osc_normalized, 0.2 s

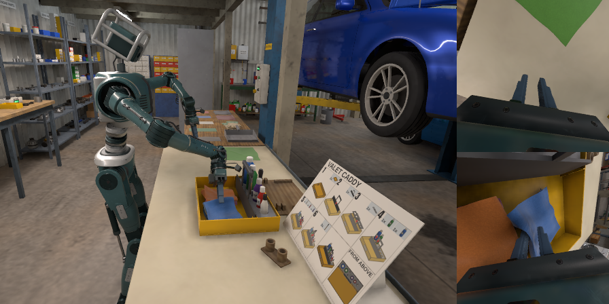R 463 -450 42, 0 -64 -77, 0 -77 64, 20. L 395 223 140, 19 0 -98, 29 -95 6, 22. Base. Camera 306 -1448 588, 17 93 -31, 99 -16 4

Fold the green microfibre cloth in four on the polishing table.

[-0.002, 0.039, 0.045, 0.000, 0.000, 0.000, 0.64, 0.000, 0.000, 0.000, 0.000, 0.000, 0.000, 0.60, 0.000, 0.000, 0.000]
